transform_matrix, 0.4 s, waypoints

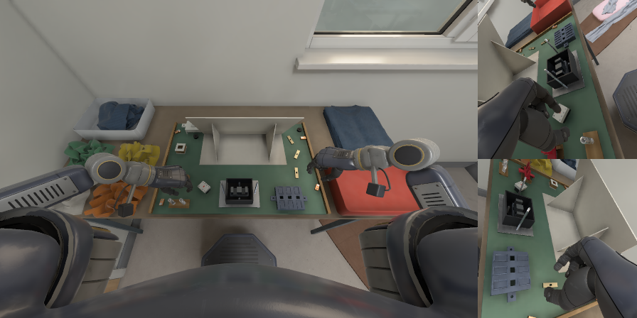R 340 -267 988, 0 0 -100, 57 82 0, 18, tips 15 24 125, 16 70 126, 6 43 74, -10 40 66, -21 39 59. L 298 198 941, 0 0 -100, -29 96 0, 14, tips 15 -26 124, 15 -67 125, 6 -44 74, -10 -40 66, -22 -39 60. Base. Head 0 58. Camera 101 0 1475, 53 0 -85, 0 -100 0
right matrix: -0.819 0.574 0.001 0.340 0.574 0.819 0.002 -0.267 0.001 0.002 -1.000 0.988; gripper: 0.018; thumb: 0.015 0.024 0.125; index: 0.016 0.070 0.126; middle: 0.006 0.043 0.074; ring: -0.010 0.040 0.066; little: -0.021 0.039 0.059
left matrix: -0.957 -0.289 -0.003 0.298 -0.289 0.957 0.003 0.198 0.001 0.004 -1.000 0.941; gripper: 0.014; thumb: 0.015 -0.026 0.124; index: 0.015 -0.067 0.125; middle: 0.006 -0.044 0.074; ring: -0.010 -0.040 0.066; little: -0.022 -0.039 0.060
base: 0.000 0.000 0.000
head: -0.002 1.014

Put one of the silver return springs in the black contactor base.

right matrix: -0.819 0.574 0.001 0.341 0.574 0.819 0.003 -0.267 0.001 0.003 -1.000 0.987; gripper: 0.017; thumb: 0.015 0.023 0.125; index: 0.015 0.070 0.126; ring: -0.010 0.040 0.065
left matrix: -1.000 -0.012 -0.003 0.292 -0.012 1.000 0.004 0.226 0.003 0.004 -1.000 0.902; index: 0.016 -0.068 0.125; ring: -0.010 -0.040 0.067; little: -0.021 -0.039 0.060
